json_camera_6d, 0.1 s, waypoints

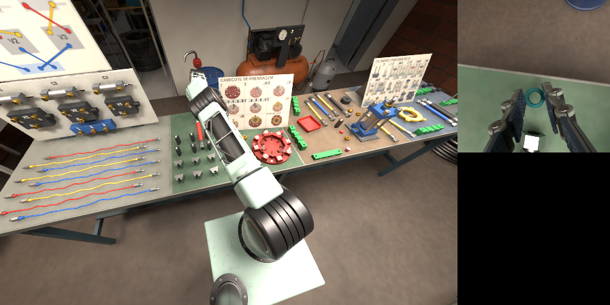R -222 -293 994, -25 24 94, 81 -48 34, 26. Base. Camera 705, 0 -58 -82
{"arm": {"position": [-0.222, -0.293, 0.994], "rotation": [-0.532, -0.844, 0.072, 0.808, -0.481, 0.342], "gripper": 0.026}, "base": [0.000, 0.000, 0.000]}

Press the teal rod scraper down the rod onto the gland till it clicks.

{"arm": {"position": [-0.152, -0.288, 0.880], "rotation": [-0.534, -0.842, 0.075, 0.807, -0.481, 0.342], "gripper": 0.016}, "base": [0.000, 0.000, 0.000]}
